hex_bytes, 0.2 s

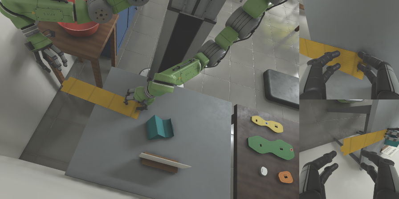R -314 689 463, 44 77 -46, 80 -57 -19, 60, tips 18 -38 147, 18 38 147, -18 38 147, -18 -38 147. L 48 750 340, -36 93 8, 90 37 -21, 43, tips 18 28 146, 18 -31 146, -18 -31 146, -18 30 147. Base. Camera 776, 15 89 43, 99 -17 0

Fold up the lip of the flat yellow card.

80080080080080080085E80080080080080080080080080080080080081B85D7548597CC7D49E180C80780180080080080080080080080E7FA800800800
